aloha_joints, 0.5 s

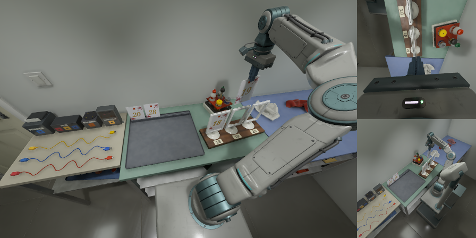R joints 82 41 89 75 -49 99 78, 474 -308 409, 1 -13 -99, 99 15 -1, 0. Torso joints 554. Base. Camera 1 136 714, 66 -12 -74, -17 -98 0
[1.424, 0.719, 1.556, 1.317, -0.863, 1.734, 1.366, 0.00, 0.554, 0.000, 0.000, 0.000]

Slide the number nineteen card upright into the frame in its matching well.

[1.518, 0.719, 1.597, 1.416, -0.855, 1.688, 1.376, 0.00, 0.555, 0.000, 0.000, 0.000]
